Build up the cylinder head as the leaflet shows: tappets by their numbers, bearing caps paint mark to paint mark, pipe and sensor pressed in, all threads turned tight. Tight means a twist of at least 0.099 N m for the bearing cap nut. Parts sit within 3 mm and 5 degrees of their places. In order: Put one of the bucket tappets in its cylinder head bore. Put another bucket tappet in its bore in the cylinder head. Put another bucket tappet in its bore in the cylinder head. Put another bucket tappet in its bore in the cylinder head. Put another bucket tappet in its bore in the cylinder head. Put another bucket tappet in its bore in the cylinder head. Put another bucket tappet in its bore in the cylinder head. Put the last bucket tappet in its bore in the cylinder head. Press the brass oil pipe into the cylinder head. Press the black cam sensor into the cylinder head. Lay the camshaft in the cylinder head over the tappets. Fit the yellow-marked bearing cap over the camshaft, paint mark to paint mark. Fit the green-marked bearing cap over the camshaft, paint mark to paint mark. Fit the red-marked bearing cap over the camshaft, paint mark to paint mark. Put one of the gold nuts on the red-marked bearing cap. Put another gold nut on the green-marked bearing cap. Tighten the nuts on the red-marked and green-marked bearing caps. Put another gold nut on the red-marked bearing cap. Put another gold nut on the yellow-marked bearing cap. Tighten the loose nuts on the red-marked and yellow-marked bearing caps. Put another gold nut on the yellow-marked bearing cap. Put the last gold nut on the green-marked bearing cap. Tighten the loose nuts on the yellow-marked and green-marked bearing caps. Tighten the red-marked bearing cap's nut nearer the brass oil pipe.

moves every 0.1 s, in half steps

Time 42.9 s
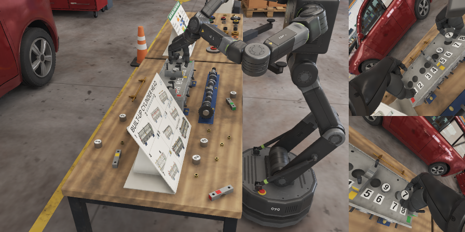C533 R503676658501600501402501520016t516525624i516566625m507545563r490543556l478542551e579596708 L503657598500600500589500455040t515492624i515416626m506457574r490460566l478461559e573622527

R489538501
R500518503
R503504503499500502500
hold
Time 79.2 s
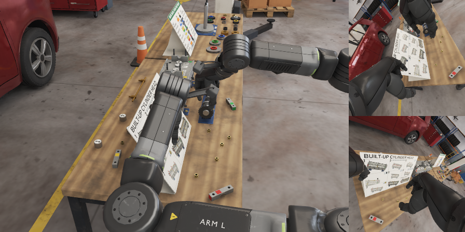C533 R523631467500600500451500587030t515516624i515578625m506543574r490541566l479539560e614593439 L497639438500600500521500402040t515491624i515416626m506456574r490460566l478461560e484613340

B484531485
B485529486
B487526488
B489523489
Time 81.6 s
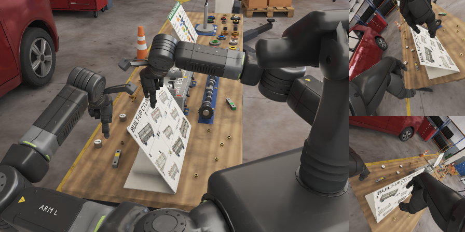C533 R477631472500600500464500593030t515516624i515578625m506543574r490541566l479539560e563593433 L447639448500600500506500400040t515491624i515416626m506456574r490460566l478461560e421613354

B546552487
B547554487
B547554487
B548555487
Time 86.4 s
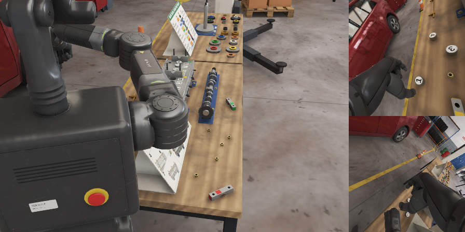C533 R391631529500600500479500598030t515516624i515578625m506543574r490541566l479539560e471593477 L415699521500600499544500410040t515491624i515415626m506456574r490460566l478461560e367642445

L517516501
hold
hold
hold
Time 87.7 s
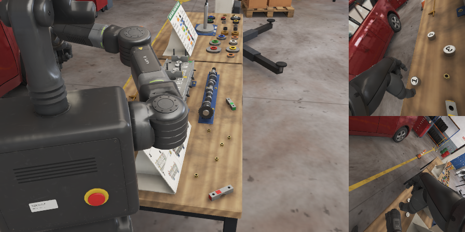C533 R391631529500600500479500598030t515516624i515578625m506543574r490541566l479539560e471588476 L416701521500600500546500411040t515491624i515415626m506456574r490460566l478461560e370643445

Re494454488
R500498497e491456485
Re491458482
Re487460482
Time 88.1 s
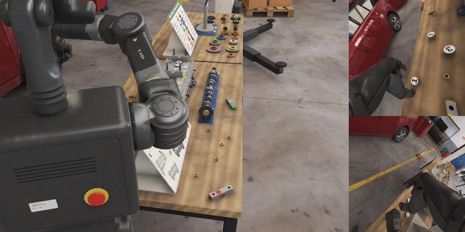C533 R391631529500600500479500598030t515516624i515578625m506543574r490541566l479539560e470578473 L416701521500600500546500411040t515491624i515415626m506456574r490460566l478461560e370643445

Re487464482
R503496497
hold
hold
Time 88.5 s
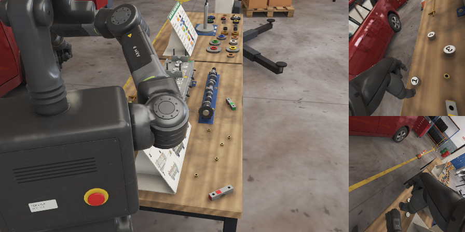C533 R391631529500600500479500598030t515516624i515578625m506543574r490541566l479539560e469573470 L416701521500600500546500411040t515491624i515415626m506456574r490460566l478461560e370643445

hold
hold
Rt500496500i500503500 L503508497t500496500i499503500
Rt500493500i500507500 L503518497t500494500i499505500
L501524496i500504500
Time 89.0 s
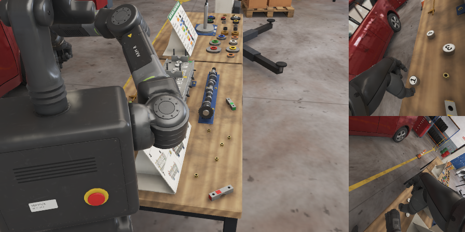C533 R391631529500600500479500598037t515511625i515583625m506543574r490541566l479539560e469573470 L417704521500600500546500411034t515487624i515419626m506456574r490460566l478461560e370644445

L501522496t500496500i500505500
L503522497t500497500i500505500
L501520498503500500500t500497500i500505500
L501516498t500496500i500506500
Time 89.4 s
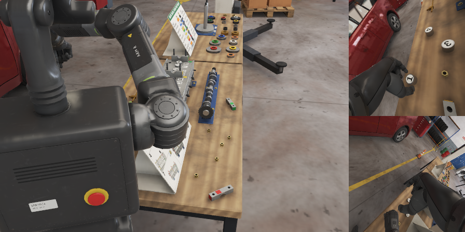C533 R391631529500600500479500598040t515509624i515585625m506543574r490541566l479539560e469573470 L417709521500600501545500411028t515483624i515424626m506456574r490460566l478461560e372646443

L498514499t500496500i500506500
Lt500496500i500506500
Lt500496500i500506500
Lt500496500i500506500
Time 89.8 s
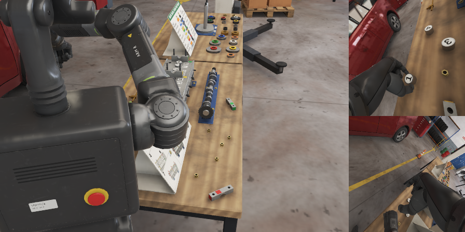C533 R391631529500600500479500598040t515509624i515585625m506543574r490541566l479539560e469573470 L417710521500600501546501411019t515478624i515431626m506456574r490460566l478461560e372647443

R504500498 L501498498t500496500i500506500
R516516503500508500500 Lt500499500i500502500
R532534508500516500500e516520513 Lt501494499i501508498r500500499l501500499
R551556513500524500500 Lt501487497i502514496m500500497r500500497l501500497
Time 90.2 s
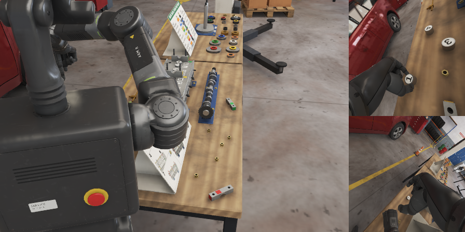C533 R396636530500600500487500599040t515509624i515585625m506543574r490541566l479539560e470575472 L417711521500600501546501411017t515477624i515433626m506456574r490460565l479461559e372647443

R564568516500530500500 Lt502482495i503518494
R570576518500534500500 Lm500500497r500500497l501500497
R572578519500536500500e529546521 L501496498t501482495i502518494m500500497r500500497l501499497
R571580517500536500500e530560524 L500492497t501482496m500500497
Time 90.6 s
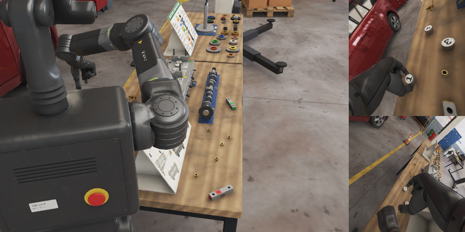C533 R411653535500600500512500599040t515509624i515585625m506543574r490541566l479539560e477582476 L417710521500600501546501411016t515476624i515434625m506456570r490460561l479461555e372647443

R571580517500536500500e529564521 L500486497m500500497r500500497l500500498
R570578518500534500500e521554515 L497474497500502500500m500500497l500500498
R570576518500534500500e521556512 L488460496500506500500m500500497r500499497l500500498
R570578518501534498500e517564511 L463450491500516500500
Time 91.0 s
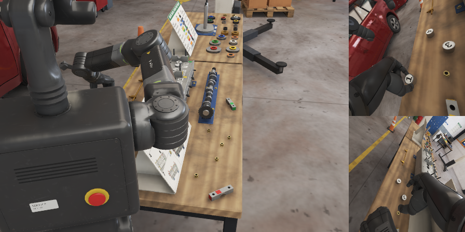C533 R426671539499600500537500593040t515509624i515585625m506543574r490541566l479539560e483594479 L415704520500600501542501409016t515476624i515435625m506456566r490460558l479460553e369646443

R569578517501534498500 L437446485500528500500m500500497r500499498l500499499
R566580517500534500500 L423448481498532499500e396468476
R566582517500536500500 L417452479498534499500e399466470
R563580515500534500500 L415452481500534500500m500499499r500499499l500499499e404464463
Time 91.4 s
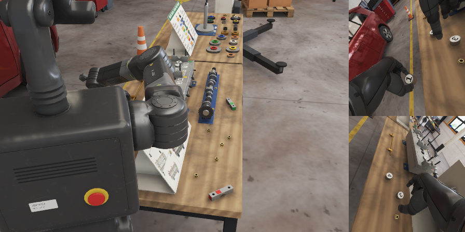C533 R440688543500600500560500580040t515509624i515585625m506543574r490541566l479539560e485606480 L398694517500600500520500402016t515476624i515435625m506456563r490459557l478459552e348640438

R558576514500532500500 L414454479500534500500e411464457
R544562510501524498500 L418458480499532502500e421464454
R526542506501516498500 L424462483500530500500r499498499e435464460
R512522502 L440470485498524499500
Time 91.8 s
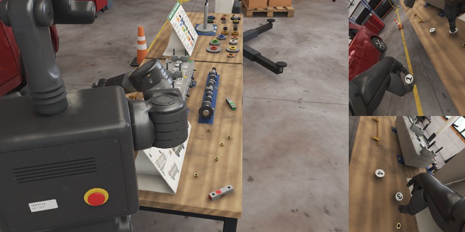C533 R448701545500600500572500570040t515509624i515585625m506543574r490541566l479539560e483617479 L381686513500600501497501400016t515476624i515435625m506455563r490457556l478459551e331632429

L460480489498516499500
L482488493500508500500
L497494497
hold
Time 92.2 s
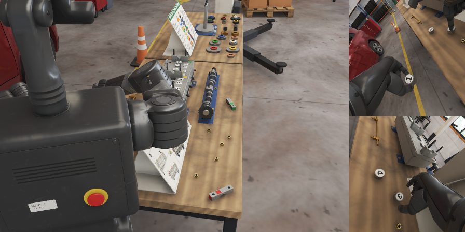C533 R448701545500600500572500570040t515509624i515585625m506543574r490541566l479539560e483618479 L378684512500600500492500400016t515476624i515435625m506455563r490457556l478459551e327630425

hold
hold
hold
R501496496
R500496497 L503498497
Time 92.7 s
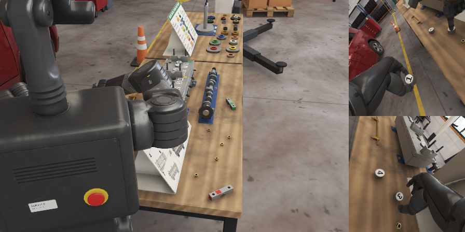C533 R448701545500600500572500570040t515509624i515585625m506543574r490541566l479539560e483617479 L378684512500600500492500400016t515476624i515435625m506455563r490457556l478459551e327630425

hold
hold
hold
R504512498t500504500i500497500 L501476498
R504526498t500506500i500494500 L501452498
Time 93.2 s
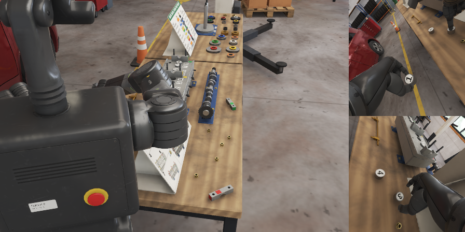C533 R448702545500600500572500570039t515510624i515584625m506543574r490541566l479539560e482618479 L378683512500600500492500400016t515476624i515435625m506455563r490457556l478459551e327629425

R504532498t500506500 L501426498
R504530498t500504500i500495500 L501410498
R501526498t500503500i500495500 L501400498
R501520498t500503500i500495500 L504398498e497450513
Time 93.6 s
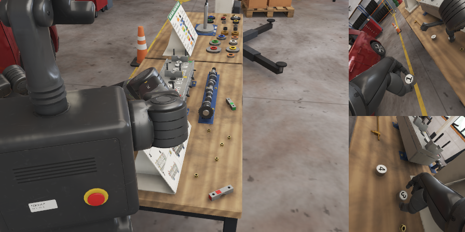C533 R448709545500600500572500570029t515516624i515577625m506543574r490541566l479539560e480624477 L378666512500600500492500400016t515476624i515435625m506455563r490457556l478459551e325622427

R503510497t500504500i500496500 L504396498
R503502497t500504500i500496500 L501398498
Rt500504500i500496500 L501400498
Rt500504500i500496500 L504408498
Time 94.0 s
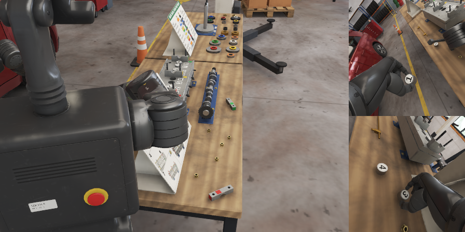C533 R448710545500600500572500570022t515521624i515572625m506543574r490541566l479539560e479625476 L378644512500600500492500400016t515476624i515435625m506455563r490457556l478459551e325612429

Rt500505500i500496500 L504428498
Rt500505500i500496500 L501450498
Rt500505500i500496500 L501474498
Rt500503499
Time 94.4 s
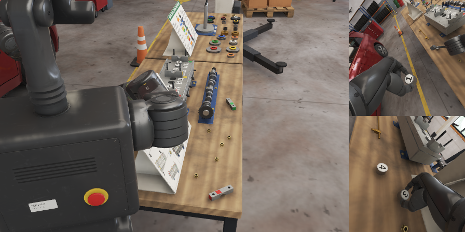C533 R448710545500600500572500570017t515524625i515570626m506543574r490541566l479539560e479625476 L378633512500600500492500400016t515476624i515435625m506455563r490457556l478459551e326607430

Rt501509498i501491498m500500498r500500498l500500498
Rt502515496i502484496m500500497r500500497l501500497
R503494497t501517495i502483495m500500497
R503488497t501518495i502483495m500500497r500500497l501501497
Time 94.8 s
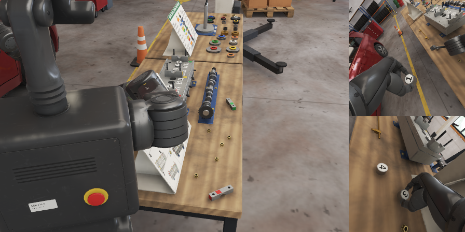C533 R448710545500600500572500570015t515526624i515568625m506543571r490541563l479539557e479625477 L378633512500600500492500400016t515476624i515435625m506455563r490457556l478459551e326607431

R503468500m500500497r500500497
R501448498m500500497l500500498
R504422498i503483495m500500497r500500497l500500498e527444514
R503404497499498502500e529430515
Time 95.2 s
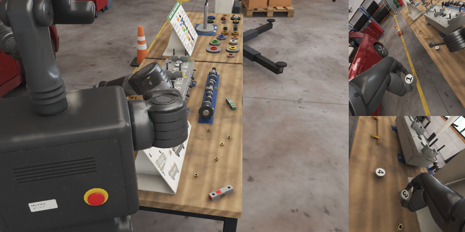C533 R448700545500600500572500570015t515526624i515568625m506543568r490540560l479540554e483617479 L378633512500600500492500400016t515476624i515435625m506455563r490457556l478459551e326607430

R504392498m500500497r500501497l500501498
R503390497
R504392498500498500500
R507392498t503517495m500501498r499501498l500501499e524438499
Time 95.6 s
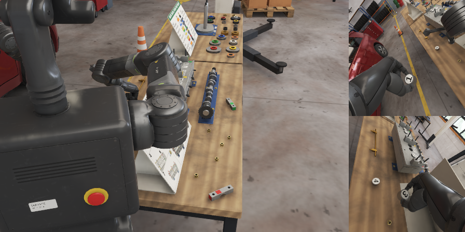C533 R449678545500600500571500571015t514526624i516568625m506543565r490541558l479540552e490602481 L378633512500600500492500400016t515476624i515435625m506455563r490457556l478459551e326607430

R513392497500498500500e522436498
R518392497e525440494
R527396496498496499500e530442491
R538400495
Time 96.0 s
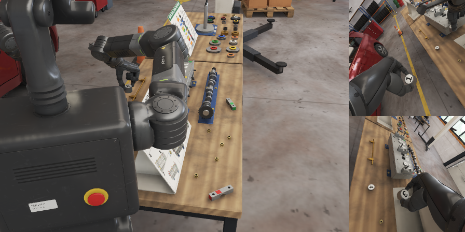C533 R452655545500600500569500572015t516526624i516568625m506545563r490542556l478541551e497589480 L378633512500600500492500400016t515476624i515435625m506455563r490457556l478459551e326607431

R552406496500496500500
R569422494
R586448492500496500500
R597474491500496500500e583484477
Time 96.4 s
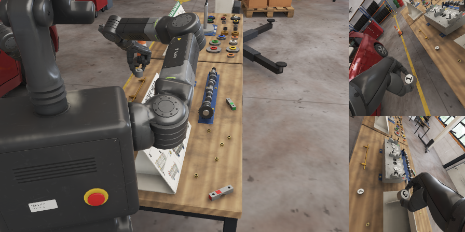C533 R464640544500600500568500574015t516526624i516568625m506545563r490542556l478541551e511580476 L378633512500600500492500400016t515476624i515435625m506455563r490457556l478459551e326607431

R604500492500496500500e585496474
R604518492500496500500e583510474
R602530492498496499500e581518470
R597538491e572524471
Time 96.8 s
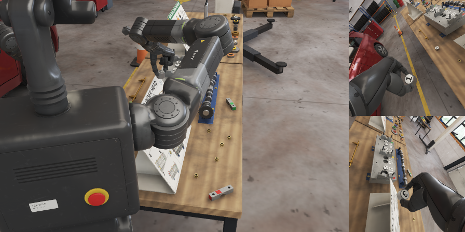C533 R488642543500600500565500576015t516526624i516568625m506545563r490542556l478541551e530581470 L378633512500600500492500400016t515476624i515435625m506455563r490457556l478459551e326607431

R587548491500498500500e560524474
R573556492500496500500
R545550495
R521540496t501517496r500501499
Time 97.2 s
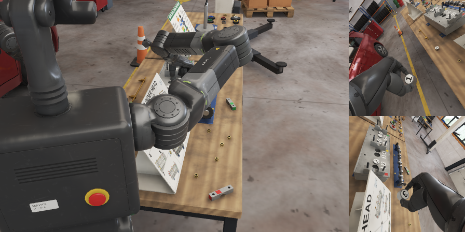C533 R504654542500600500563500577015t516526624i516568625m506545563r490542556l478541551e540587465 L378633512500600500492500400016t515476624i515435625m506455563r490457556l478459551e326607431

R505520497
R498504496
hold
hold
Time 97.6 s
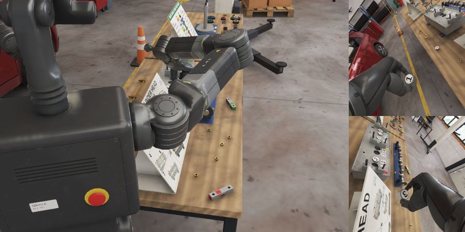C533 R504657542500600500563500577015t515526624i516568625m506545563r490543556l478541551e541588465 L378633512500600500492500400016t515476624i515435625m506455563r490457556l478459551e326607431

hold
hold
L497498497t500481495i503517495
hold
R497496497
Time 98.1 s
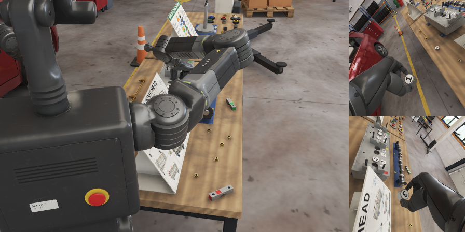C533 R505657542500600500563500577015t515526624i516568625m506545563r490543556l478541551e541588465 L378633512500600500492500400016t514476624i515434625m506455563r490457556l478459551e326607430

hold
hold
hold
Lt503482495 B498499501
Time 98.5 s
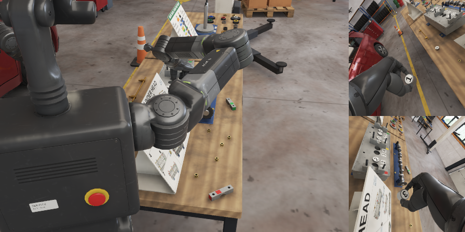C533 R504657542500600500563500577015t515526624i516568625m506545563r490543556l478541551e541588465 L378633512500600500492500400016t513476624i515434625m506455563r490457556l478459551e326607430

B493495504
B486489508
R505496494 L503492493 B479484513
B472478517
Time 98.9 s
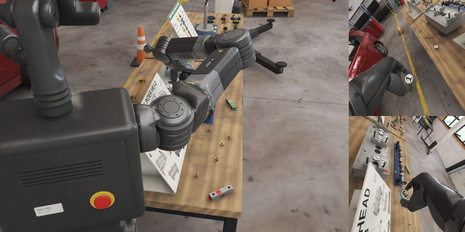C533 R504657540500600500562500578015t515526624i516568625m506545563r490543556l478541551e545588463 L379634508500600500494500400016t514476624i515434626m506455563r490457556l478459551e330607423

B465473521
B460469524
B456466527
B452463529
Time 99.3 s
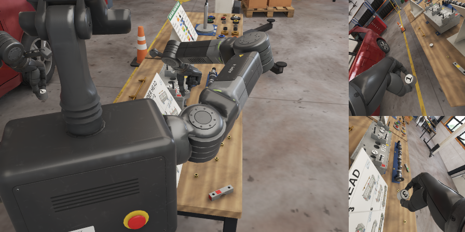C533 R511657529500600500556500583015t515526624i516568625m506545563r490543556l478541551e555588456 L388633488500600500501500400016t514476624i515434626m506455563r490457556l478459551e344607401

B449460531
Lt503482495 B446458533
B446457533
B447458533
